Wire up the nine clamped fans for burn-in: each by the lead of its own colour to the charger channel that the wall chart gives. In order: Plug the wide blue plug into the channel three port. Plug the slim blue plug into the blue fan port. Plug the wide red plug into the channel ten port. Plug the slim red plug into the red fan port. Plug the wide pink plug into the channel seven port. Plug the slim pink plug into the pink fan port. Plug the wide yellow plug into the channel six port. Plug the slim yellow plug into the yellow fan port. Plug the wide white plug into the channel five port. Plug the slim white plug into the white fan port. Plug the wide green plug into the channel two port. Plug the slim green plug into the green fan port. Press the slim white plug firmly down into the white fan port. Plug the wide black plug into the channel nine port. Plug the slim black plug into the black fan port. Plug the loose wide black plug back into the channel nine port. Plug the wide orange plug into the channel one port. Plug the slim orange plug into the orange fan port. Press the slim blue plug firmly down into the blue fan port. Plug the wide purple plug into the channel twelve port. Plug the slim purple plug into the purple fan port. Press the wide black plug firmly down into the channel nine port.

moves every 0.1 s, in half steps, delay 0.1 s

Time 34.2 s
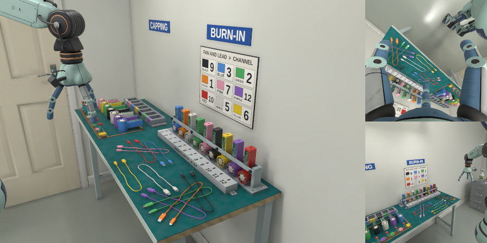C521 R421570455500600500429500570142t500418647i571541647m429541647e337489469

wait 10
R500506500
R499522499e500522500
R499538499e500544503
R497548497e500556503
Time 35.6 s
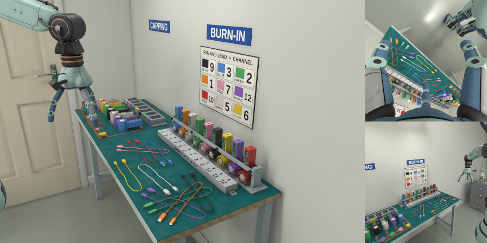C521 R421574455500600500428500570142t500418647i571541647m429541647e337491469

R497548497500500500500e500550503
R501546501e501546501
R504538504e499542501
R501538501e499542501
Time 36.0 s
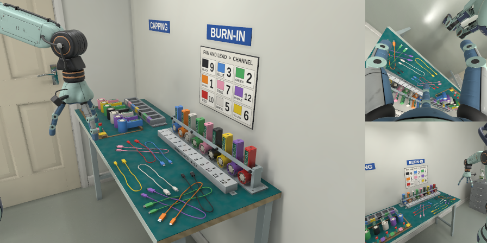C521 R421584455500600500428500570142t500418647i571541647m429541647e337502470

R500534500e499540501
R500524500e496538501
R501510501501500499500
hold
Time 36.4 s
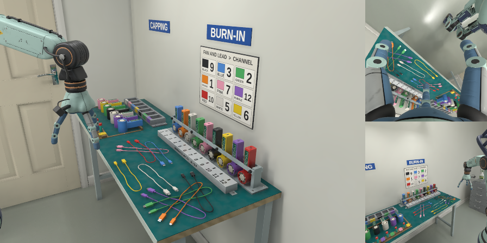C521 R421590455500600500428500570142t500418647i571541647m429541647e337511470

hold
hold
hold
hold
B504503498
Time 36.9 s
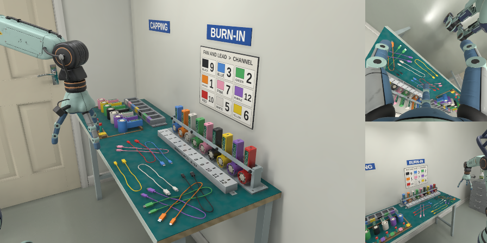C521 R421590455500600500428500570142t500418647i571541647m429541647e337511470

B510507495
B517512492
B524517490
B530521487
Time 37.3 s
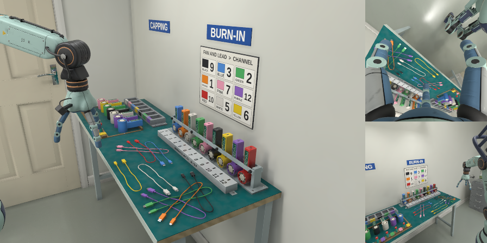C521 R422590459500600501430500571142t500418647i571541647m429541647e337511474

B534524485
B539527483
B543530481
B547532479
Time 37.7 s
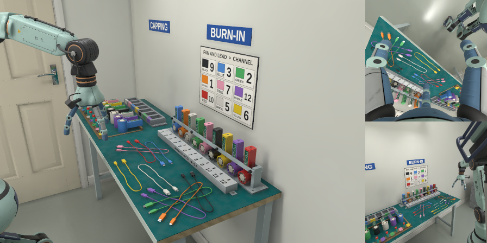C521 R424590473501600501433500574142t500418647i571541647m429541647e341511491

B550534477
B551535477
B553536476
B553536477
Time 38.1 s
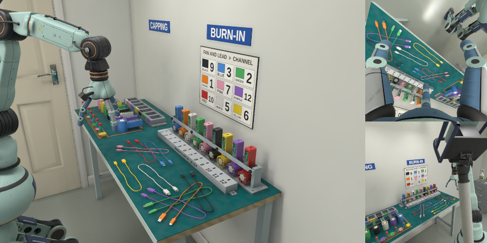C521 R430590492501600500438500579142t500418647i571541647m429541647e347511515

B553537476
B551535477
B549534478
B546531480
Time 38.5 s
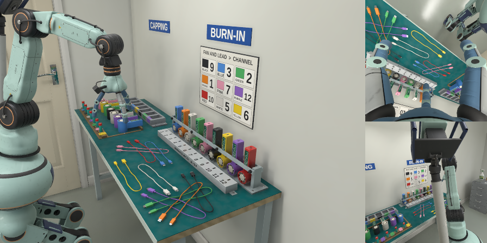C521 R436590511501600500444500583142t500418647i571541647m429541647e356511540

B542529481
B537526483
B533523485
B528520488
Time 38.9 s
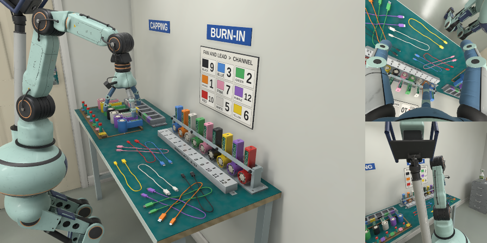C521 R442590525501600500449500586142t500418647i571541647m429541647e364511559

B522516490
B516511493
B509506496
hold
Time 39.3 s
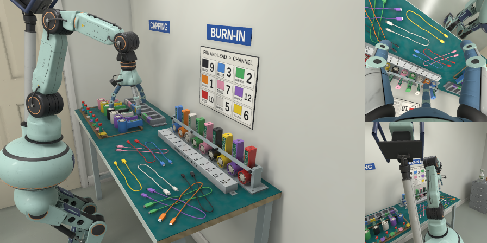C521 R446590533501600500451500587142t500418647i571541647m429541647e369511570

hold
hold
hold
hold
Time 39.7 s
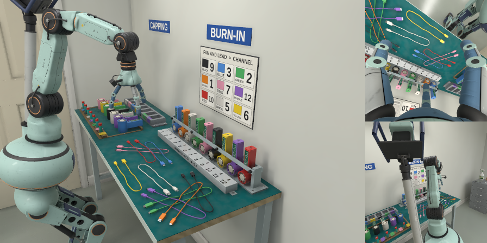C521 R445590532501600500451500587142t500418647i571541647m429541647e369511570

hold
hold
R506510503500512500500t500508500i493496500m507496500
R510522507500526500500t500512500i490494500m510494500
R515532511499540499500t500511500i490495500m510495500
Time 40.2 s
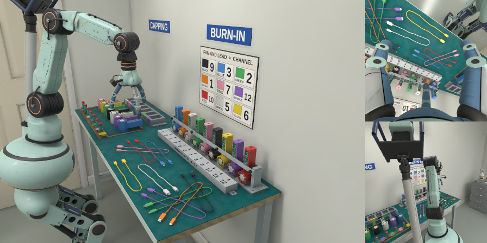C521 R446590532501600500452500588142t500419647i570541647m430541647e369512570

R516536512499550499500t500508499i491495499m509495499
R516540512499560499500t500506500i491495500m509495500
R518540511499566499500t500505500i491494500m509494500
R518538511499568499500t500506500i490494500m510494500
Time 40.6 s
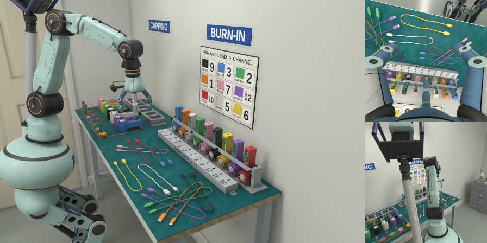C521 R449599535501600499490501599114t500434647i555532647m445532647e373513570

R515536511497568497500t500507500i490494500m510494500
R515532511499568496500t500508500i490494500m510494500
R515530511499568496500t500508500i490494498m510494498
R515532511499570496500t500508500i490494494m510494494
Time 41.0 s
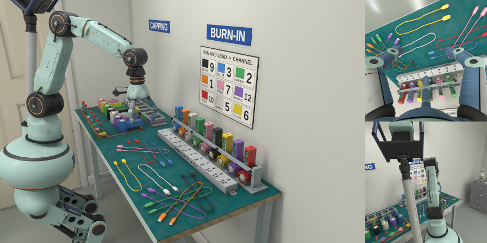C521 R453606537502600497534502594093t500441647i545526647m455526647e376514569

R514532509499570496500t500508500i490494490m510494490
R512530508500570494500t500508500i489494488m511494488
R511528509502570496500t500512494i490495492m510495492
R512528510502570496500t500512490i491495496m509495496
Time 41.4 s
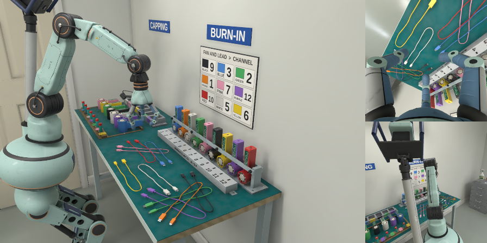C521 R456613539503600495581500559062t500452647i530517637m470517637e380516569

R514528509500568494500t500512488i492495499m508495499
R512528508500568494500t500511491i495497499m505497499
R512528508500570494500t500509496i496498500m504498500
R514528509500568494500t500507499i498499500m502499500
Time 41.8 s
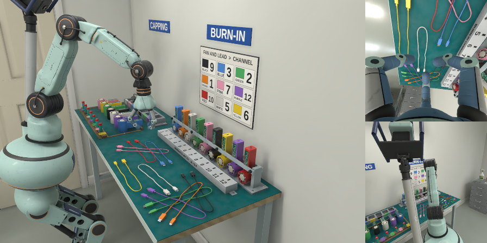C521 R459620541504600494599497510036t500469634i520511633m480511633e383518569

R514528509500570494500t500505500
R514528509502570493500t500504500
R514528509500570492500t500504500
R511530509500570492500
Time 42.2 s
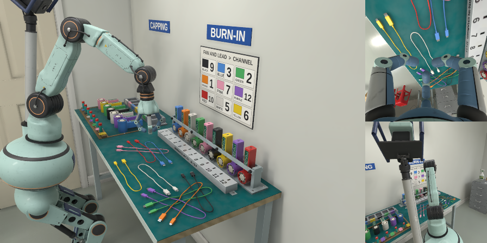C521 R462626543504600493591493459028t500476633i518511633m482510633e387520569

R511530509502570493500
R512530508502570493500
R512532508500568492500
R512534508500568492500
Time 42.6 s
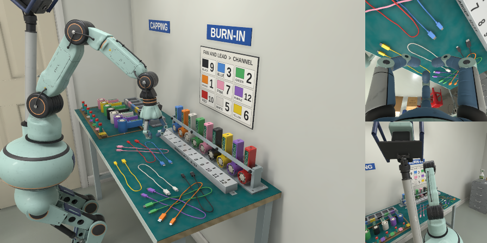C521 R465632545505599491558490419026t500479633i518510633m482510633e391523569

R511534509502568490500
R511538509502570490500
R510540507502570490500
R511544506502570490500
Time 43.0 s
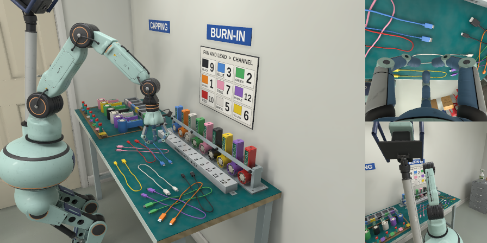C521 R467640546506599489509488401026t500479633i518510633m482510633e396526570

R508546506503566492500
R508548506503558492500
R506546503502546493500
R503546503500528494500
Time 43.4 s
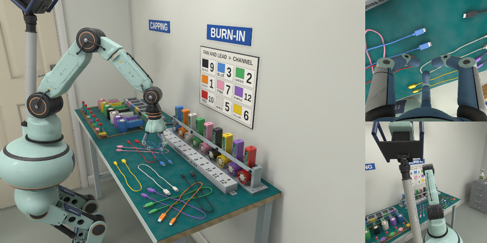C521 R470650548507599488461491408026t500479633i518510633m482510633e402531570

R501542501500510497500
R500526500
hold
hold
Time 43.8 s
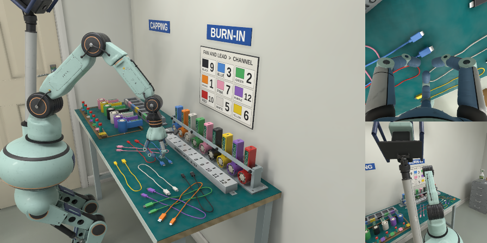C521 R470658548507599487449492414026t500479633i518510633m482510633e406535569

hold
R516520496500496500500
R527540494500492500500
R521542494
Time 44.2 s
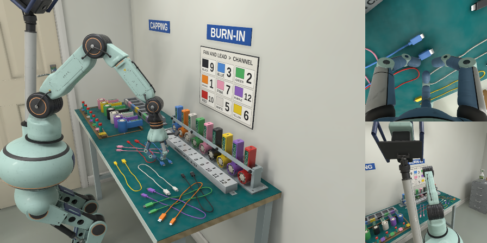C521 R472661547507599487451492413026t500479633i518510633m482510633e407536569

R507530499
R500518500
R500512500
R500508500
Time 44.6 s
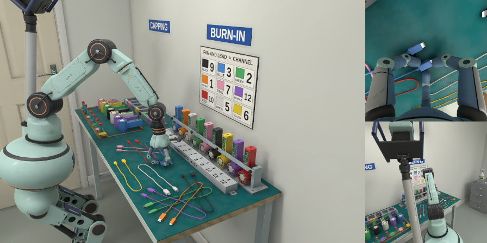C521 R474667547508599487453492412026t500479633i518511633m482510633e412541568

R497508500
hold
hold
Rt500500499
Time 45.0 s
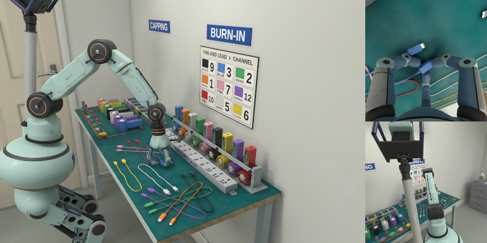C521 R474667547508599487453493412026t500479633i518510632m482510633e412541568

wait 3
Ri500500502
Rt500502501i499500502m502499500
R499506501t500504501i496498501m504498500
R499508501t500505500m504497500
